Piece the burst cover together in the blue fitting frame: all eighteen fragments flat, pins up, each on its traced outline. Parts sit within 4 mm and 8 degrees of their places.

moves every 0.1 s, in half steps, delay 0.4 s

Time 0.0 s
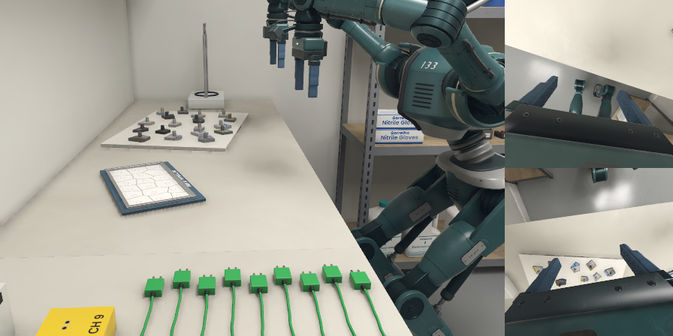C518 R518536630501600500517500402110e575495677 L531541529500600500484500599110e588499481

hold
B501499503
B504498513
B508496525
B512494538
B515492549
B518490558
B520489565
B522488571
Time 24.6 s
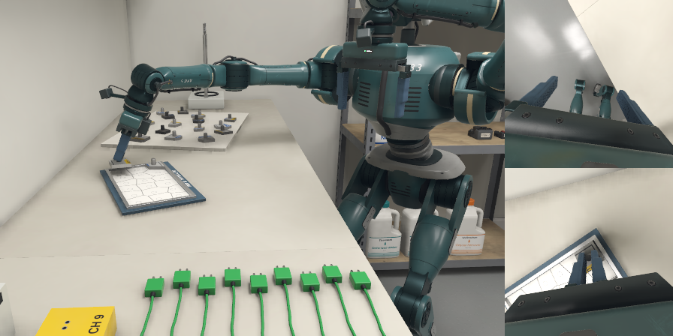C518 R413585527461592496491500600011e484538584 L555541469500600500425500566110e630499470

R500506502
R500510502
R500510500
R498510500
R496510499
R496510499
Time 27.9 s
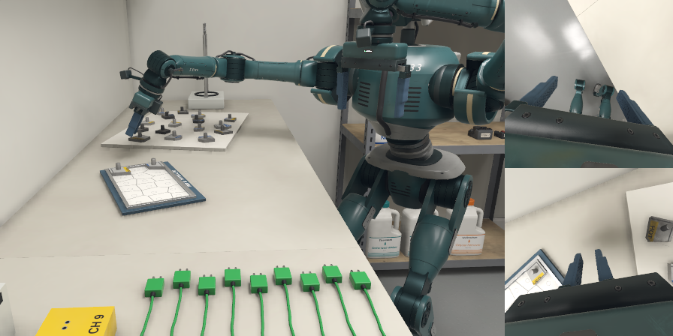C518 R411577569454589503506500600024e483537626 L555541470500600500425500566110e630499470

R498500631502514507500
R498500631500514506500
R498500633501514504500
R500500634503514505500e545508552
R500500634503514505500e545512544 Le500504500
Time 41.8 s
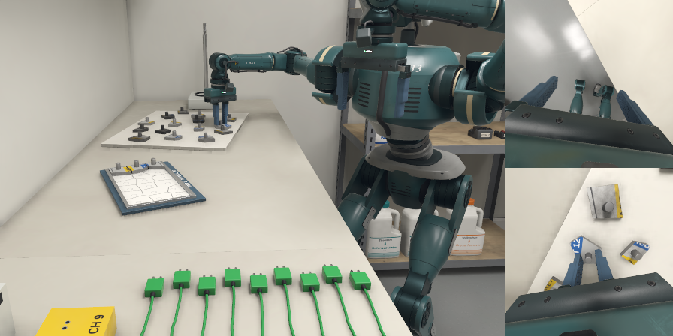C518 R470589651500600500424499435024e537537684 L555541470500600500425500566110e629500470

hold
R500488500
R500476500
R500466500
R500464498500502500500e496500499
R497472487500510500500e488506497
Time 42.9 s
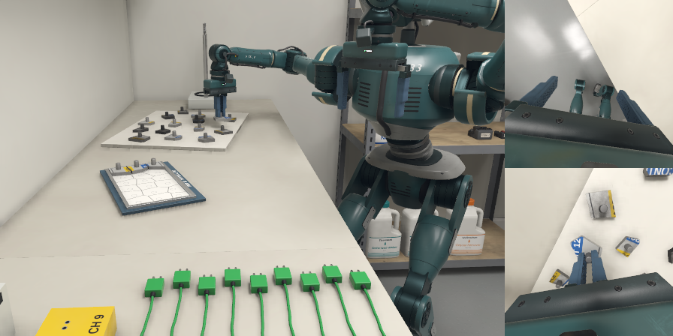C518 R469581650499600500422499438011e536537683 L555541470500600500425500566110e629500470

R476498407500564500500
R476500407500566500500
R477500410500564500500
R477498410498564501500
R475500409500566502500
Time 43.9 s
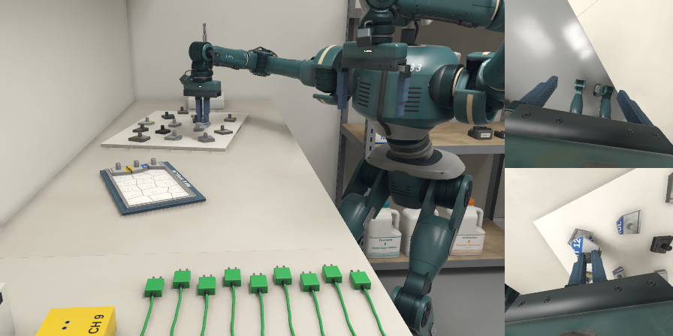C518 R458578607499600501406499535011e504537665 L555541470500600500425500566110e630500470

R478500408500566500500e457504417
R475500409500566502500e463504415
R477500410500564502500e470504414
R477498410500564502500e476500414
R478498408500564502500
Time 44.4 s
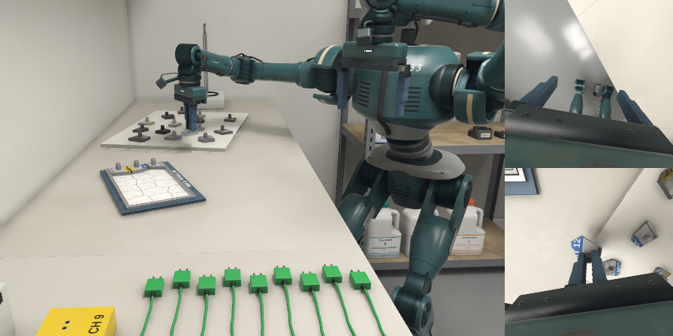C518 R452578582500600501443499582011e489541644 L555541470500600500425500566110e630499469

R478500408500564500500
R478502408500564500500
R477506410500564502500
R480510417500558502500
R481516425500552502500
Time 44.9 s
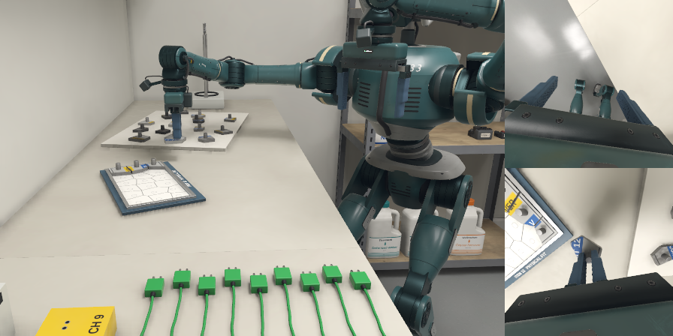C518 R445578557500600501501499600011e481541620 L555541470500600500425500566110e629500470

R483518442500542502500
R488516458500532502500
R492510473500520500500
R496508483498510500500
R496514491
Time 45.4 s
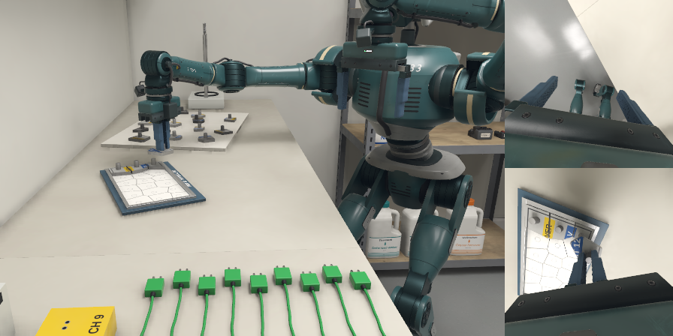C518 R440581534502600501554498584011e482540593 L555541470500600500425500566110e629500470

R499524498500502500500
R500518502
hold
hold
hold
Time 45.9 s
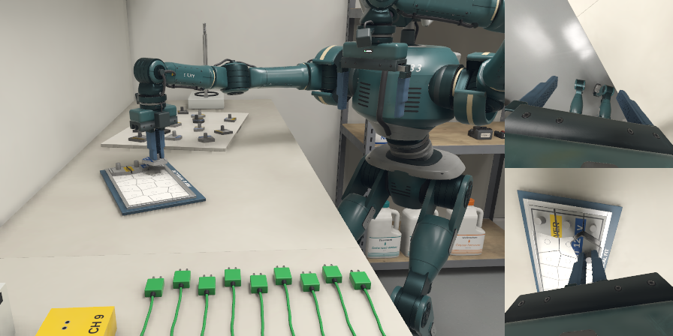C518 R438584527502600501568499574011e485540583 L555541470500600500425500566110e629500470

R500500500
R500504500
R500508500
R500510500
R500510500
R501508502
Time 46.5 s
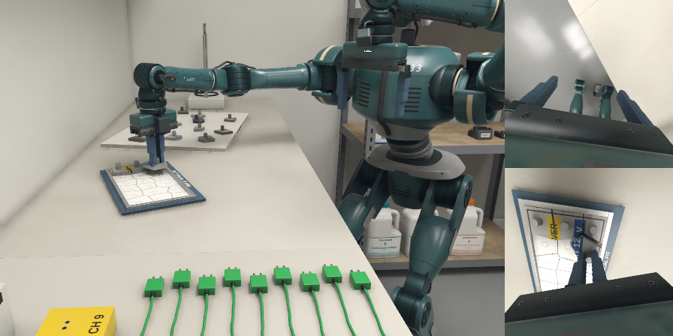C518 R438587527502600501568498573011e485541583 L555541470500600500425500566110e629500470

R503508503
R501508502
R500508500
hold
hold
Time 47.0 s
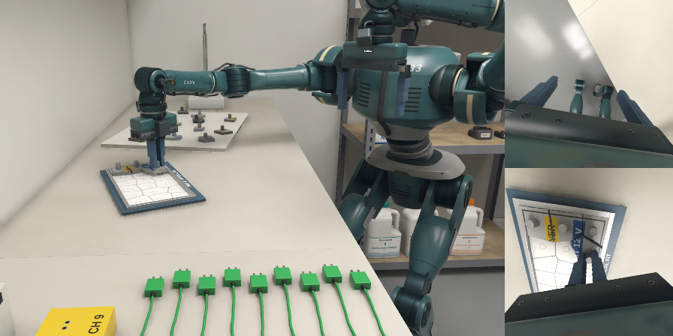C518 R438589527502600501568498573011e485543584 L555541469500600500425500566110e629500470

R500502500500498500513
hold
R500500500
hold
hold
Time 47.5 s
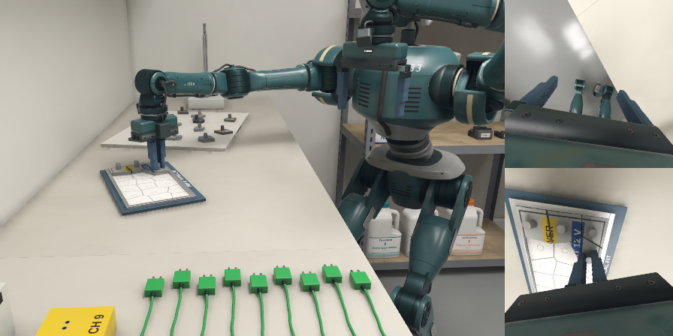C518 R438591527502600501568498573013e484543584 L555541470500600500425500566110e629500470

hold
R500490500
R500480500
R502472500
R501470502
R496466517501500502500
R490466539
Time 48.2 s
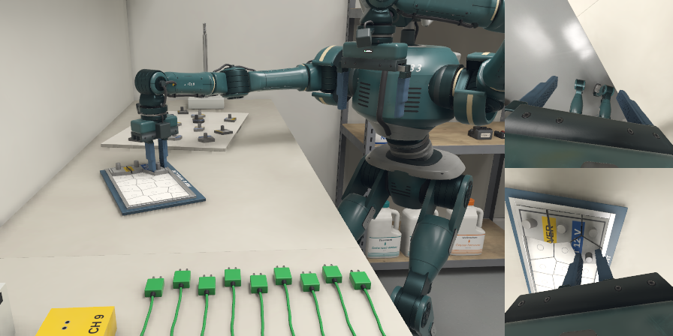C518 R438591527502600501567498574024e484543584 L555541470500600500425500566110e629500470

R483468568503498505500
R476472589505496505500
R471484610507496506500
R467496626508496508500
R467502634508494508500
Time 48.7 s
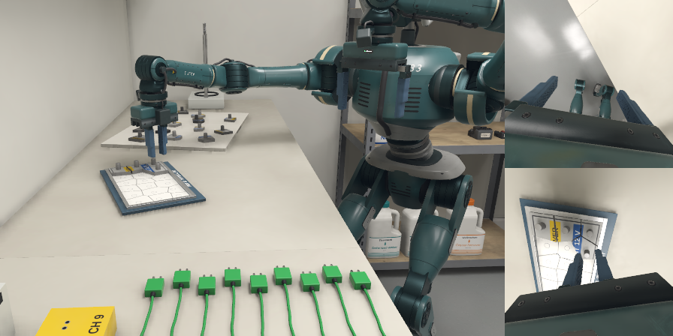C518 R437582531500600502567499574024e483540588 L555541469500600500425500566110e629500470

R467500632508494508500
R468500630508494508500
R465500632508494510500
R465500632508496510500
R465500632508496508500
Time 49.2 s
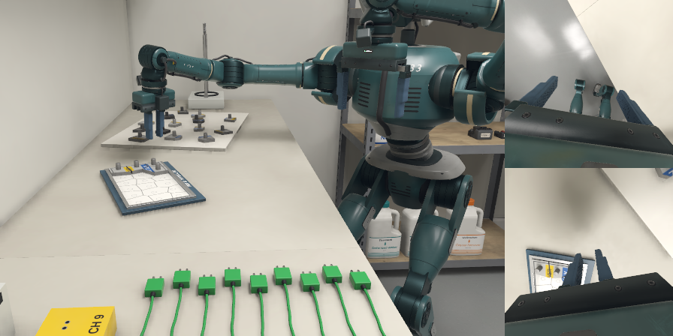C518 R429578562493599507564499577024e481540613 L555541470500600500425500566110e629500470

R465500632508494508500
R466500630506494510500
R467498632506496510500
R468498630508496510500
R466500630508494510500
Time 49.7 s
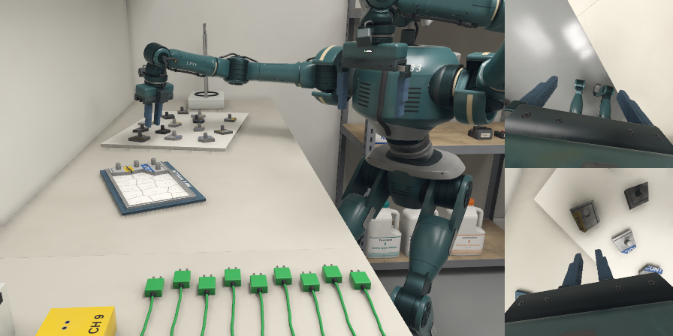C518 R420578597484598514561499580024e486540636 L555541470500600500425500566110e629500470

R466502630508494510500
R470504622506496510500
R474508605506496510500
R477510585504496507500
R482510564503498505500
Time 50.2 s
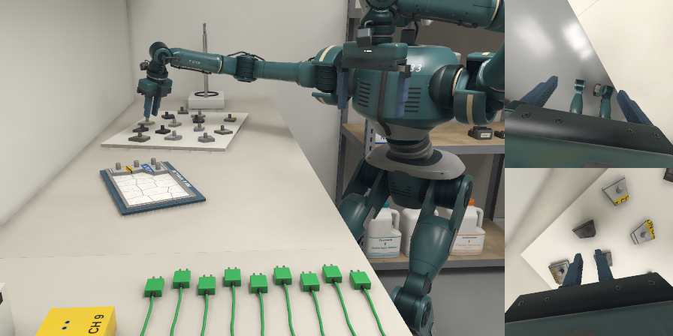C518 R411577633474595518556499583024e493540651 L555541470500600500425500566110e630500470

R490508539
R495504521503500503500
R498502510
hold
hold
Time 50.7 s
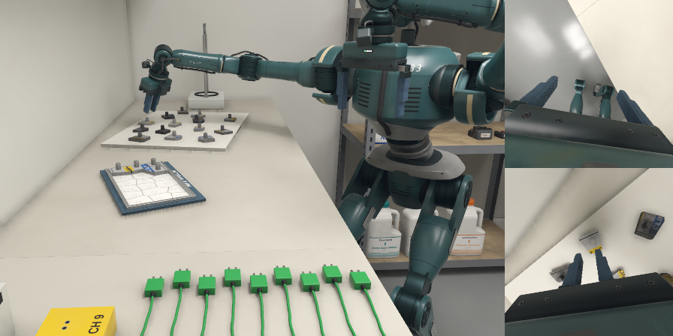C518 R404579659467592521553500585024e496540655 L555541470500600500425500566110e630500470

R496514501
R489526503498498500500
R486532507
R490530508500500500500
R493522504
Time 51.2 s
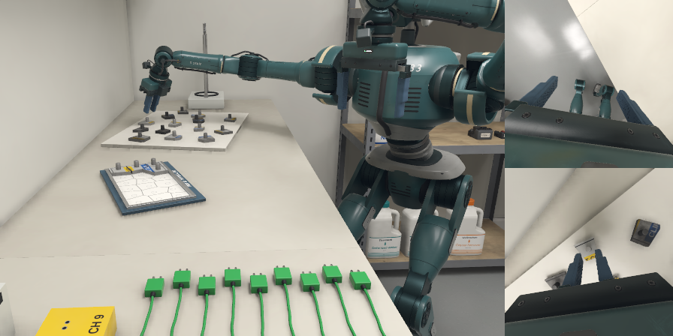C518 R403580662466591522553499585024e496540655 L555541470500600500425500566110e629500470

R495514503
R497508503
hold
hold
R500498498500500500476
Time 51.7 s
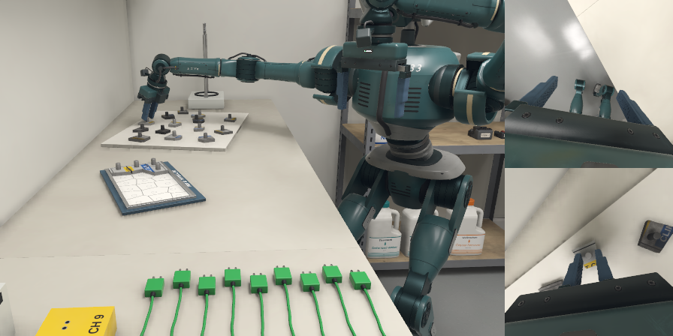C518 R400587664466592522553499585024e494541653 L555541470500600500425500566110e629500470

hold
R500500500
hold
hold
hold
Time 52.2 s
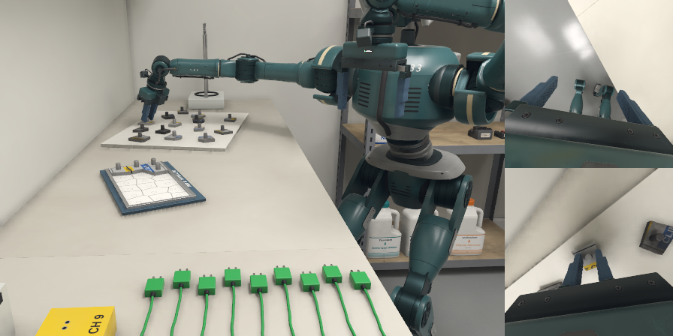C518 R400588664466592522553499585024e494541652 L555541470500600500425500566110e629500470

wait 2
R500490500
R500476500
R500466500
R499464496
R500470482500496500500
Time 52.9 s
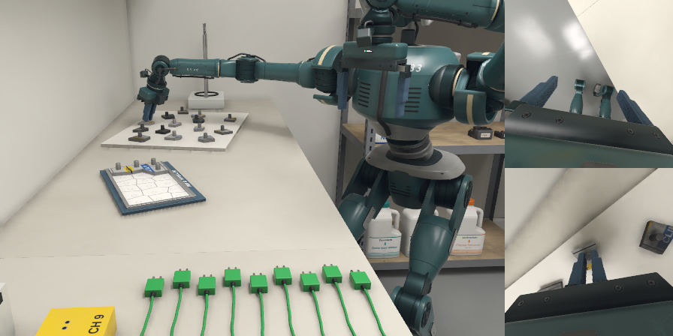C518 R400588664466592522553499585011e494541652 L555541470500600500425500566110e629500470

R503476462500494500500
R508478436500490500500
R509482414500486500500
R512490392500482500500
R514496376500480500500
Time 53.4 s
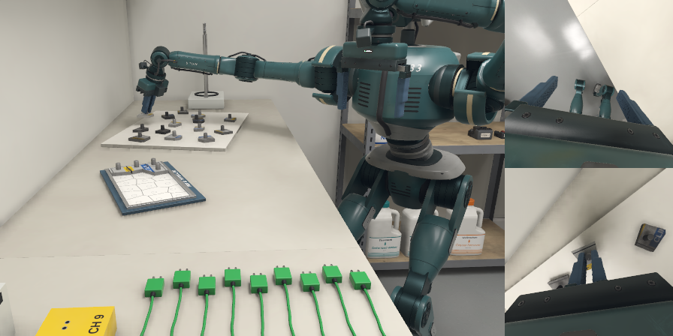C518 R400580662466592521552500586011e493540652 L555541470500600500425500566110e629500470

R514500369498480500500
R514500369498480500500e482498473
R516500370500480500500e480496466 Le500496500
R515500372500480500500e478500457
R513500371498478500500e473502450
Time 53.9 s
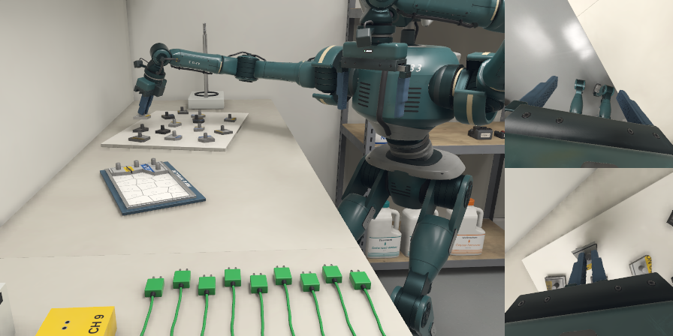C518 R403577637463591517539499592011e493540652 L555541470500600500425500566110e629500470

R516500368498478500500e473502444
R516500370500480500500e472500437
R515500372500480500500e474500430
R514500369500480500500e478500424
R515500372500480500500e480500421
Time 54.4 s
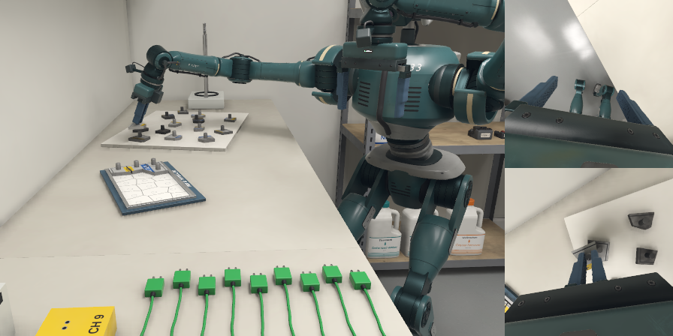C518 R408577598461592508519500598011e488540642 L555541470500600500425500566110e630499470

R515498372500478500500e486498416
R515500372500478500500e491498411
R516500370500480502500e499496405
R515502372500480502500e506494401
R515506382500480500500
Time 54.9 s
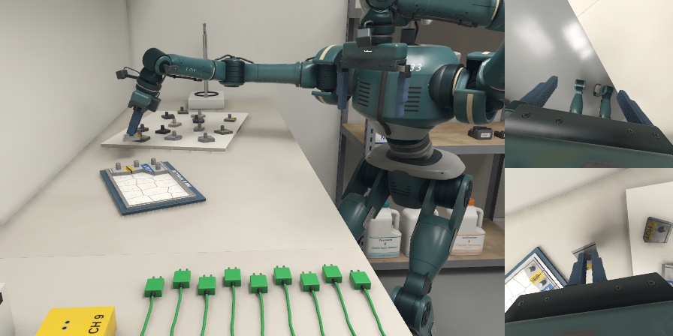C518 R411577567460592501502499600011e482540622 L555541470500600500425500566110e630499470

R513512396498482500500
R511518416498486501500
R507520440500490502500
R505514462
R503510478500498500500
